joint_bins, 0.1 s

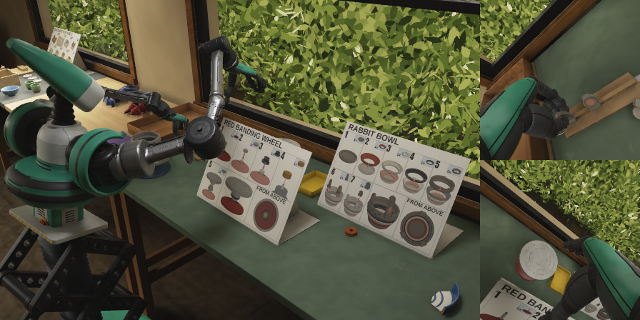R joints 121 55 -72 89 -104 95 -143, 581 -290 1152, 1 0 -100, 99 -12 1, 96, tips 15 -22 117, 21 117 119, 4 116 119, -13 117 115, -29 114 95. L joints 116 38 -115 89 70 -49 56, 653 141 854, 1 1 -100, -99 12 0, 3, tips 15 -37 124, 23 -55 126, 6 -55 125, -10 -40 63, -21 -39 56. Torso joints 178. Base. Camera -593 -1348 1713, 65 61 -45, 66 -75 -6

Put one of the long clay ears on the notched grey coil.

128 128 128 128 128 128 128 255 128 128 128 128 128 128 128 128 128 128 128 128 128 128 128 130 129 129 129 130 126 126 0 128 128 128 128 128 128 128 128 128 128 128 128 128 128 128 128 128 128 128
